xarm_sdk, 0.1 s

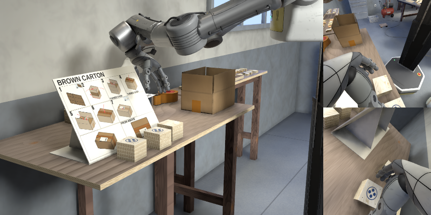R 695 -317 126, -6 -27 -96, 50 82 -26, 93, tips 10 -3 134, 25 106 136, 7 106 136, -12 106 131. L 549 9 203, -30 41 -86, 51 83 21, 93, tips 10 3 134, 25 -106 136, 6 -106 135, -11 -106 131. Base. Camera 429 1490 485, 7 -97 -24, -100 -7 0
right.set_servo_cartesian([695.5, -317.4, 126.0, -164.8, 4.9, 149.9])
right.set_gripper_position(763)
right.move_thumb(9.8, -3.4, 133.5)
right.move_index(25.1, 106.0, 135.7)
right.move_middle(6.8, 105.7, 135.8)
right.move_ring(-11.6, 106.0, 131.0)
left.set_servo_cartesian([548.8, 9.0, 203.0, 166.2, -27.3, 154.6])
left.set_gripper_position(762)
left.move_thumb(9.8, 3.5, 133.7)
left.move_index(25.0, -105.8, 135.7)
left.move_middle(6.4, -105.5, 135.3)
left.move_ring(-11.2, -106.2, 131.2)
base.move(0.0, 0.0, 0.0)

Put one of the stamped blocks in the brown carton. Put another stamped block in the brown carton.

right.set_servo_cartesian([707.7, -314.0, 117.5, -165.3, 7.4, 154.9])
right.move_thumb(9.7, -3.4, 133.5)
right.move_middle(6.7, 105.8, 135.8)
right.move_ring(-11.6, 106.2, 131.0)
left.set_servo_cartesian([547.9, 17.4, 195.5, 168.8, -24.6, 145.0])
left.set_gripper_position(763)
left.move_thumb(9.3, 3.6, 133.3)
left.move_index(24.9, -105.7, 135.7)
left.move_middle(6.3, -105.7, 135.3)
left.move_ring(-11.1, -106.4, 131.2)
base.move(0.0, 0.1, 0.0)
